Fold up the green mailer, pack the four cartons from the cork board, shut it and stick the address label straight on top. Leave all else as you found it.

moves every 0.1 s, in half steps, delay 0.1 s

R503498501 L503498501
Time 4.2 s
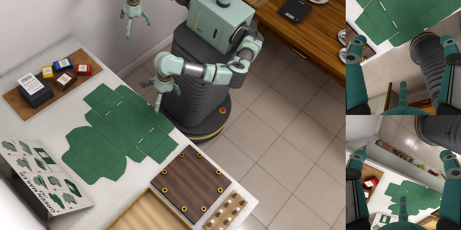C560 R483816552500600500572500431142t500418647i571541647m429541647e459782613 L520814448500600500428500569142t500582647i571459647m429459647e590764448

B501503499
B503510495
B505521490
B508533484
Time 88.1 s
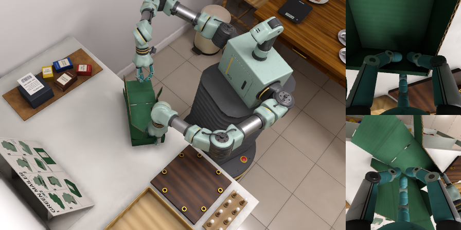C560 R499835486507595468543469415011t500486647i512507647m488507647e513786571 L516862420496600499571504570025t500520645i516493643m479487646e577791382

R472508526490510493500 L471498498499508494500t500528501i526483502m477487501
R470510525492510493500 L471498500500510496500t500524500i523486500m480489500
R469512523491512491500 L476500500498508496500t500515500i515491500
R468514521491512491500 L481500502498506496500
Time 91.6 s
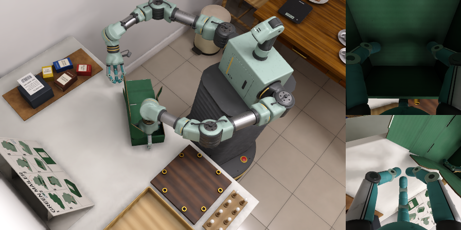C560 R466858498513583446514444418011t500486647i512507647m488507647e513803573 L508870426500600495576504565099t500558646i549472646m450471646e568796396

R498498496 Li506498501
hold
hold
Li507498501
Li507497501
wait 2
R476514476501500493500 Li508497501
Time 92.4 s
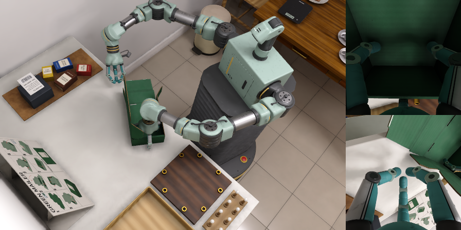C560 R465858497513583446514444418011t500486647i512507647m488507647e513803573 L508870426500600495576504565099t500558646i549472646m450471646e568796396

R456526452501498488500
R466532430502496486500 Lt500501501i508496501
R493526422502496486500
R531516437497498488500 Li509496501
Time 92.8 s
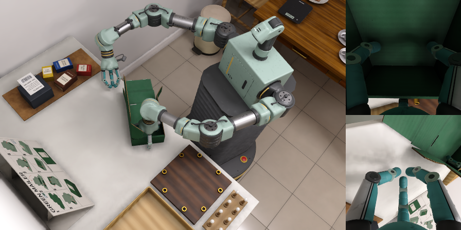C560 R461862490518583447512444418011t500486647i512507647m488507647e509805563 L508870426500600495576504565099t500558647i549472647m450471646e568796396

R554506460492500493500 L507526501i509495500
R575500492485502500500
R587494513483506510500e542498606 Li510495500
R596494513486508522500e551492615 Li510495500
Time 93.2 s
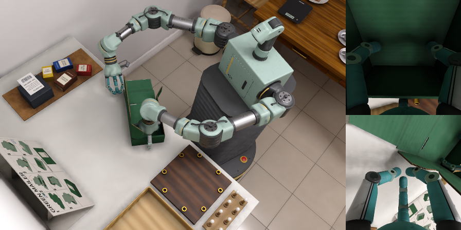C560 R469863484521580443511440420011t500486647i511507647m488507647e508807561 L508869426500600495576504565099t500558647i549472647m450471646e568796396

R601492500493512532500 Lt500501500
R600494478497512537500i502499500 Li509494500
R595494458500512538500 Li509493500
R586498443502510532500
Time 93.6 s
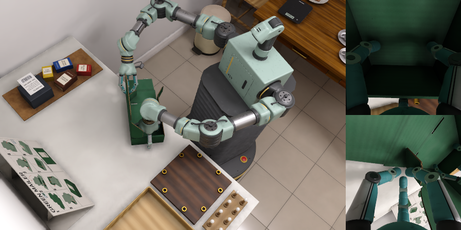C560 R483863485504579439515440422010t500486647i511506646m488507647e516805578 L508870426500600495576504565099t500557647i551472647m450471646e568796396

R572498432502508528500i502501501
R547500425504508527500i502501501 Li508493499
R521500422504508529500i502502501 Lt500502500i508492499
R499500430511510533500i500501500
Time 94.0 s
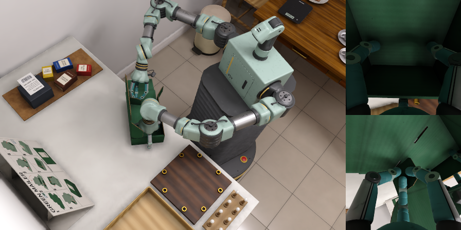C560 R493863475488580441521444420011t500486647i513506647m488505647e516805578 L508870426500600495576504565100t500558647i552472647m450471646e568796396

R485500439515512537500m500502500
R477500449518516540500 Li504495500
R474498457518516540500m499502500 Lt500502501i502497501
R479498470514512531500m498502500 Li500499501
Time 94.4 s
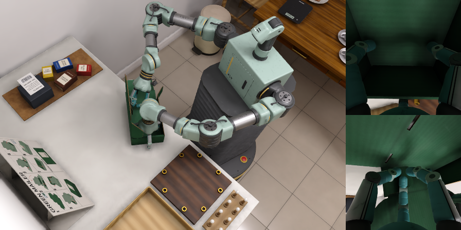C560 R490864466469580448525455415011t500486647i513507647m489506646e510806567 L508870426501600495576503565105t500558646i556467646m450471646e568796396

R490492487508506516500t500496500i503502500m494504500 Lt500497501i495503502m505503501
R504470518500500496500t500488500i510506500m484509501 Lt500491500i487509501m512507500
R515446548495494476500t500480500i517510500m474515500 Lt500484499i478515500m520511498
R525426568492490464500t500476500i522512500m467519498 Lt500481499i474517499m520511497
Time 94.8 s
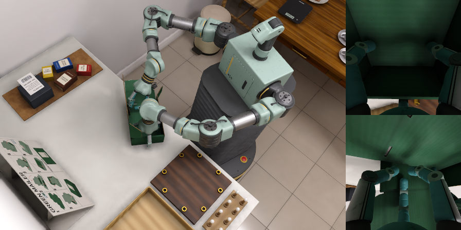C560 R489862465462579453526460412027t500478647i518511647m482511646e508806561 L508870426500600495576503565098t500557646i555466646m457476647e568796396

R532416574488486459500i516509500m471516497 Lt500485499i480514500m510506498
R542420567488486459500m488506500 Lt500490500i488508500m506503499
R552432555490488463500m501498502 Lt500495501i497503501m503502500
R562448540492490468500m508495503 Lt500498501i501500501m500501500
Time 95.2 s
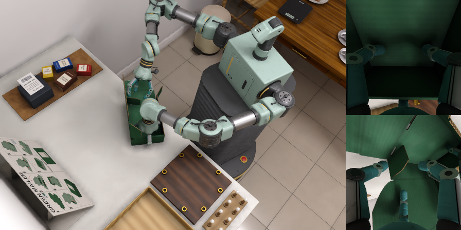C560 R494850476481583447522451416076t500458647i536521647m454527645e514799575 L508870426500600495576503565076t500548645i540476645m462478646e568796396

R572464526495490474500m508495502 Lt500500501i503499502m499500500
R580476516498492477500 Lt500496501i499501501m502502500
R585484512499494478500 Lt500495501i500501501
R587488508500494480500m501499500 Lt500496501i501500501m502501500
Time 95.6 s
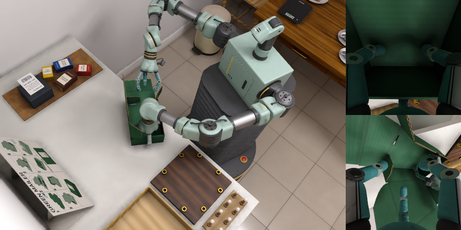C560 R505844480496583444519445418070t500457647i537521647m462522647e518796582 L508870426501600495576503565077t500548646i540476645m461478647e568796396

R587490508500494480500
R587490506501494482500 Li502500501m501501500
R582490506501494482500 Lt500497500
R561494503e503490503
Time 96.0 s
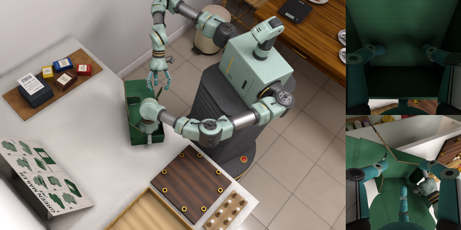C560 R519843482506582444515443419069t500457647i537521647m463521647e520796585 L508870426501600495576503565077t500547646i540475645m461477647e568796396

R536496501e503492505
R515498500
hold
hold
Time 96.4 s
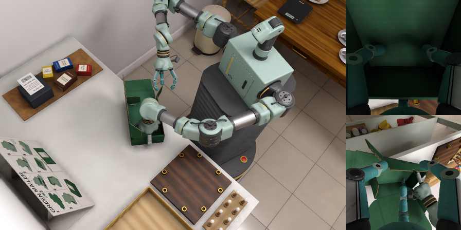C560 R525843482510582444514443419069t500457647i537521647m463521647e520795585 L508870426501600494576503565077t500547646i540475645m461477647e568796397

Lm500501500
R503504497
R509532487
R514564478 Lt500498501
R501572484
R479560497
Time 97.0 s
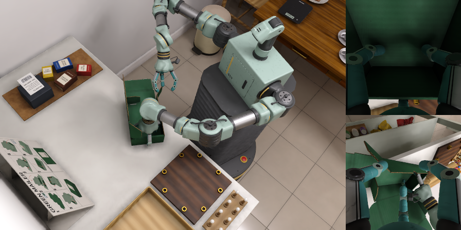C560 R526846481510582444514443419069t500457647i537521647m463521647e519796584 L508870426501600494576503565077t500547646i540475645m461477647e568796396

R450534510
R429514513500496504500
R422504498498488510500t500499500
R428498478497478517500
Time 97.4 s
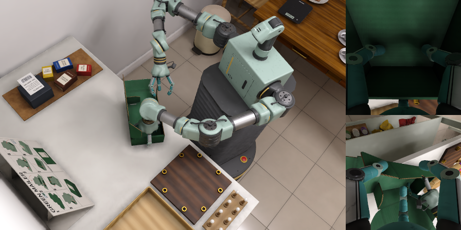C560 R521854481510582444515443419069t500458647i537521647m463521647e519800584 L508870426501600495576503565077t500547646i540476645m461477647e568796397

R444498455497468521500
R464498442496464526500
R486500432496460528500
R506500427496460528500
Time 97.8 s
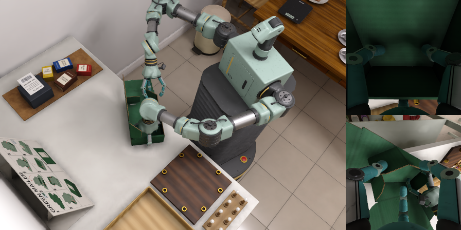C560 R511854477510582444531444423070t500457647i537521647m463521647e516800579 L508870426501600495576503565077t500547646i540476645m461477647e568796397

R528502428494464525500
R548502432497470521500
R564502444497478517500e477498445
R568500457497482512500t500501499
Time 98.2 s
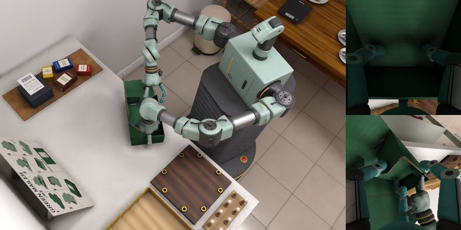C560 R513855466510582444553448433070t500456647i537521647m463521647e511802569 L508870426501600495576503565077t500547646i540476645m461477647e568796397

R554500473t500502499
R528496489499496503500
R496488520501510493500
R468478550503524483500
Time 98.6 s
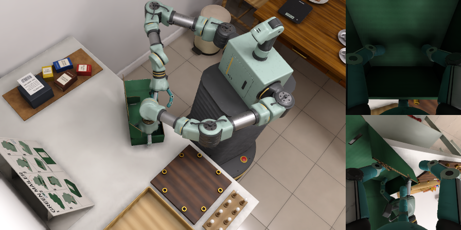C560 R522855461510582444561450438070t500456646i537521647m463521647e509801563 L508870426501600495576503565077t500547646i540476645m461477647e568796397

R448470574504534476500
R442470589505538473500
R447478595506536475500
R456488602507532477500t500500501
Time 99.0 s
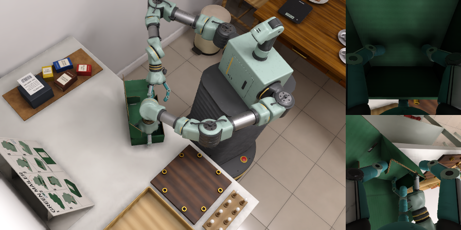C560 R515851470510582444546446429069t500458646i537521647m463521647e513799573 L508870426501600495576503565077t500547646i540475645m461477647e568796397

R471504610508528483500
R481516617509524485500
R491526623510522489500
R494532622510520489500
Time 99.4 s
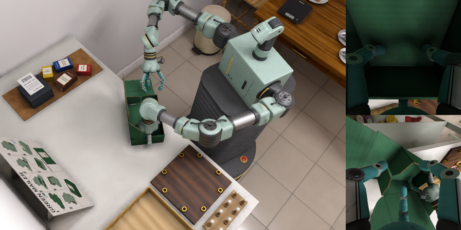C560 R509851487510583445528445421069t500457647i537521647m463521647e521799587 L508870426501600495576503565077t500547646i540475645m461477647e568796396

R497544614509516491500
R500556595509514491500
R501576564
R502588528
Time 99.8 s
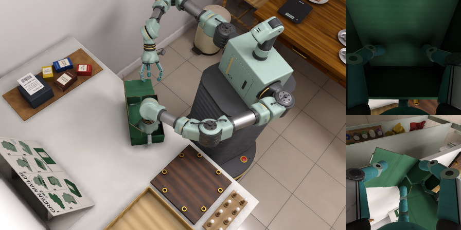C560 R509857505509585448517447417069t500457647i537521647m463521647e532800599 L508870426501600495576503565077t500547646i540475645m461477647e568796396

R504576489502502499500
R507550462e470510472
R508506455e469500470
R508466459e477490480
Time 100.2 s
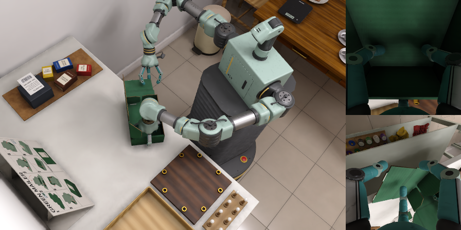C560 R509869507509586449514448415069t500457647i537521647m463521647e532803598 L508870426501600495576503565077t500547646i540475645m461477647e568796396

R505434469e484482485
R503414472
R501406469
R500404458
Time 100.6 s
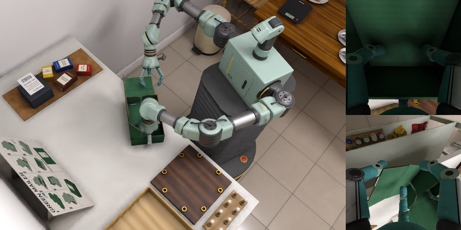C560 R510863502509586449514449415070t500457647i537521647m463521647e529801596 L508870426501600495576503565077t500547646i540476645m461477647e568796397

R502410446502500499500
R503416435t500501499
R505428425504500500500
R505438416507500501500
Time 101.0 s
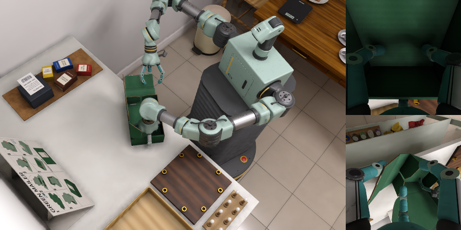C560 R510849495509586450514449415070t500456647i537521647m463521647e525797591 L508870426501600495576503565077t500547646i540476645m461477647e568796397

R507450411510500502500
R508460408510500502500
R509472410510500502500t500502500e450464406
R506480422507500501500t500497500i504503500m496502500e462466416
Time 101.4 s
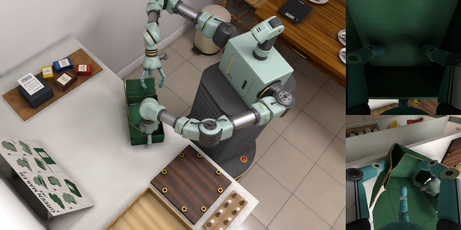C560 R510840482508588454514453413070t500456646i537521647m463521647e516791578 L508870426501600495576503565077t500547646i540476645m461477647e568796397

R494478472505500502500t500496500i505503500m496503500e485476463
R478474530t500496500
R465472578t500498500i502501500
R458478601500500500500
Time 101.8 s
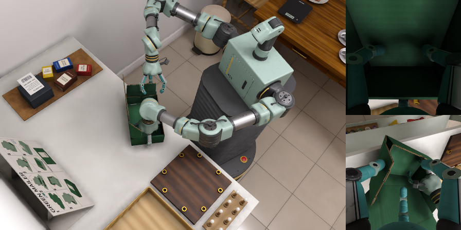C560 R510837475508590457515456411079t500452646i541524647m459524647e512787570 L508870426501600495576503565077t500548646i540476645m461477647e568796397

R457490608
R457500608
R459514607504500500500
R462524608t500501501
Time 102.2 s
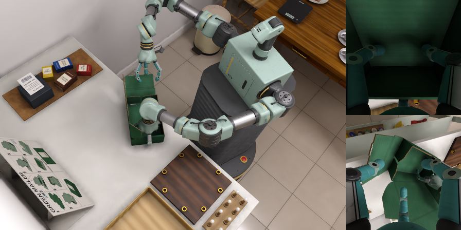C560 R503835491508590457515456411080t500451646i541524647m459524647e519789583 L508870426501600494576503565077t500547646i540475645m461477647e568796397

R463530607507500501500
R465532602t500501500
R475524575
hold
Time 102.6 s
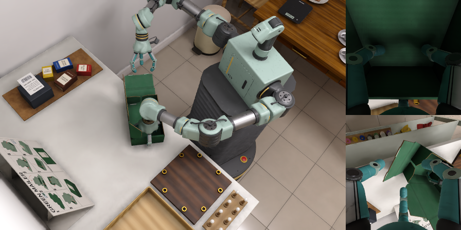C560 R497839508507591459515458410080t500452647i541524647m459524647e527793593 L508870426501600495576503565077t500547646i540475645m461477647e568796397

R494504516503500501500
R499500503
hold
hold
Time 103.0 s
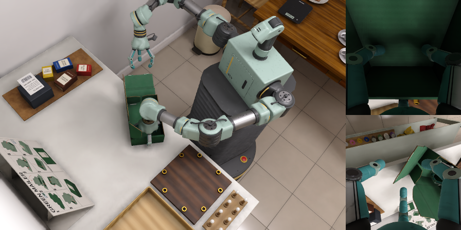C560 R495841513507591460515459410079t500452647i541524647m459524647e529794595 L508870426501600495576503565077t500547646i540475645m461477647e568796396

R500538513503500501500
R496576524
R496606520
R494604501500498500500
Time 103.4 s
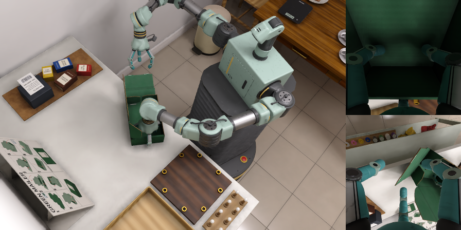C560 R495845515507592461515460410079t500452647i541524647m459524647e530795596 L508870426501600495576503565077t500547646i540475645m461477647e568796397

R495568469496498500500
R494526443493498499500
R497482427491500500500
R501452420491500500500
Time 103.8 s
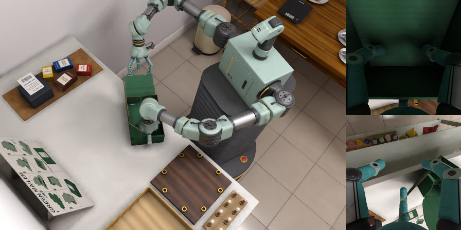C560 R494858513508591459516459410079t500452647i541524647m459524647e528799595 L508870426501600495576503565077t500547646i540475645m461477647e568796396

R507438420493500499500e465474457 Le494514507
R509436419493500499500m499500499
R513444417493500499500
R513454415493500499500
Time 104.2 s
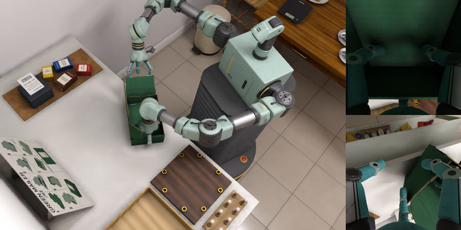C560 R494850501508589456516455412079t500452647i541524647m459524647e523796588 L508870426501600495576503565077t500547646i540475645m461477647e568796396

R515468414493500499500
R515478414493500499500
R515492418493500499500
R515502423i500501500
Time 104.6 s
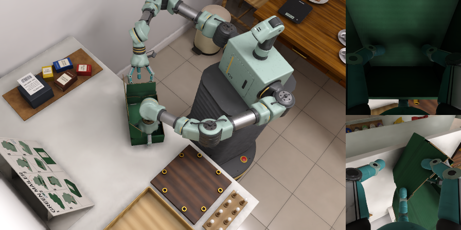C560 R496845488508588452515452414080t500452647i542523647m458523646e517794580 L508870426501600495576503565077t500547646i540476645m461477647e568796397

R513514432495500498500
R512524440495500498500i500502500e477504455
R509532447493502499500m501501501e482514466
R508540455i500503500e485514467
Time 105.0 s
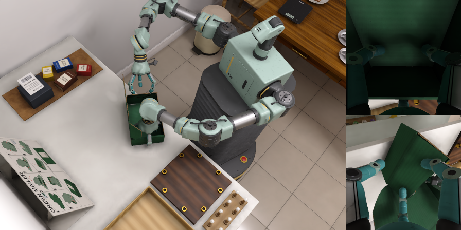C560 R498846477509586450515449415079t500452647i541522647m458523646e513794573 L508870426501600495576503565077t500547646i540476645m461477647e568796397

R507544462498500501500i500503500m501502501e486520469 Le495518504
R505548469505500502500t500504500i496499500m504499500
R504544476514500502500i494496499m506497499
R505542482523500503500t500515498i481488496m519489496
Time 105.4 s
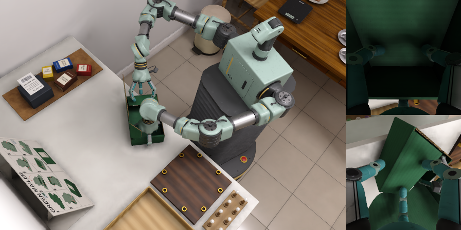C560 R499852470509585448515447416078t500453647i541524647m459523647e511796568 L508870426501600495576503565077t500547646i540475645m461477647e568797396

R506536489528500504500t500527493i468481488m533481488
R503526492531500505500t500528491i469481486m533481486
R505522491531500505500t500521494i483489493m519488492
R504518489531500505500t500520495i493494499m508493498
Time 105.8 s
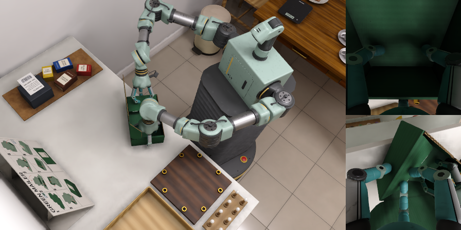C560 R499858469507591460516459410026t500468644i512509638m487509638e508795561 L508870426501600494576503565077t500547646i540475645m461477647e568797396

R505520491528500504500t500512498i504500505m497499505
R503520492528500503500t500506500i508503506m492502506
R504520494525500502500t500501500i512504506m488504506
R501520497523500503500t500503500i507501503m493501503
